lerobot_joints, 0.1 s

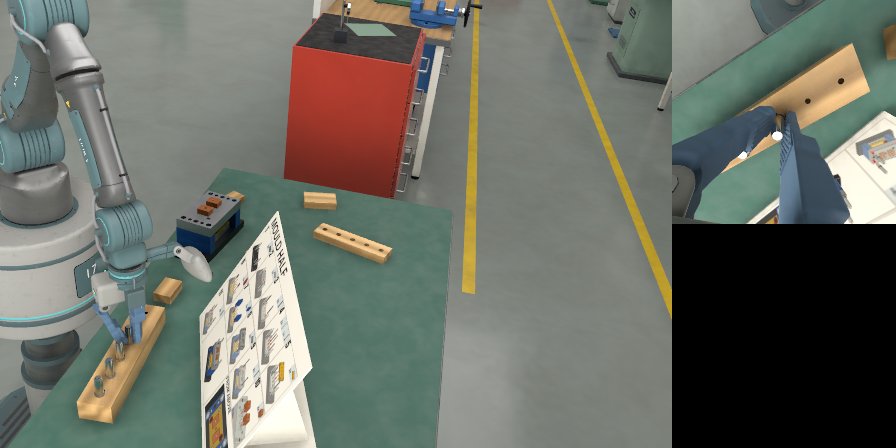R joints 35 29 120 0 31 8, 405 -267 56, 0 0 -100, 68 73 0, 12. Torso joints 195. Base. Camera 906 -1093 924, -14 83 -53, 97 23 11
{"j1.pos": 35.4, "j2.pos": 29.0, "j3.pos": 120.0, "j4.pos": 0.0, "j5.pos": 31.0, "j6.pos": 7.7, "grip.pos": 14, "t1.pos": 194.6, "forward.pos": 0.0, "left.pos": 0.0, "turn_left.pos": 0.0}

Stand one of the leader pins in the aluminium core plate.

{"j1.pos": 35.3, "j2.pos": 28.2, "j3.pos": 119.9, "j4.pos": 0.0, "j5.pos": 31.9, "j6.pos": 7.7, "grip.pos": 0, "t1.pos": 194.6, "forward.pos": 0.1, "left.pos": 0.1, "turn_left.pos": 0.0}
